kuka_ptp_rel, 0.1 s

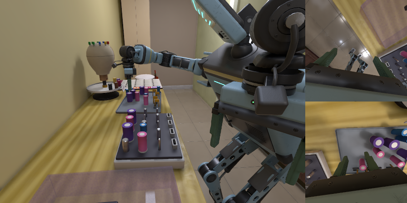R joints 132 65 -85 92 -86 103 -145, 523 -428 139, 1 0 -100, -13 -99 0, 49. L joints 19 125 31 119 126 -84 69, 404 331 219, 0 0 -100, 47 -88 0, 110. Torso joints 314. Base. Camera 619 498 414, -23 -90 -38, -97 26 -2

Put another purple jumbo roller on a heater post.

R: PTP_REL {A1 0.57, A2 1.23, A3 -1.49, A4 -2.32, A5 -0.56, A6 -0.67, A7 -3.93}
L: PTP_REL {A1 0.08, A2 -0.03, A3 0.07, A4 -0.06, A5 0.04, A6 -0.13, A7 -0.02}
